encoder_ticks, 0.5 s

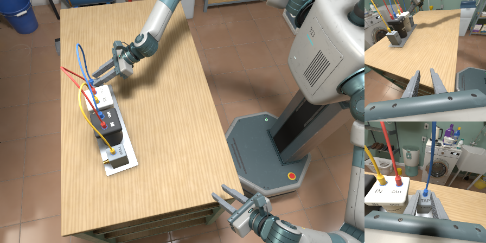R joints 91 34 -108 87 -147 49 -97, 884 -215 943, 83 1 -56, 2 -100 1, 34. L joints 9 50 7 117 -88 83 -39, 526 325 915, 32 -69 -65, -91 -42 0, 34. Torso joints 675. Base. Camera 733 497 1802, -14 -46 -88, -97 23 4
3089,2434,817,3034,371,2605,941,34,2156,2613,2132,3374,1045,2997,1605,34,675,0,0,2048

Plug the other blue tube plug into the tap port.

3186,2528,812,3289,438,2750,968,74,2160,2615,2132,3375,1047,2999,1609,34,672,0,0,2048
